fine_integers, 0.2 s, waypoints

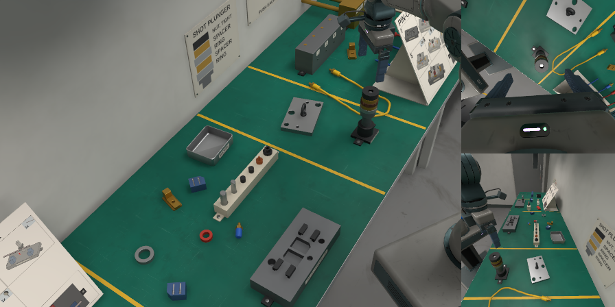R 552 -9 273, 0 1 -100, 98 -22 0, 110. Base. Camera -353 720 1117, 66 -23 -72, -40 -91 -8
55212,-894,27342,-24479,-19635,-119,11000,0,0,0

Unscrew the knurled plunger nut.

55389,-1500,26871,-27657,-14858,-123,6681,17,-1,-12
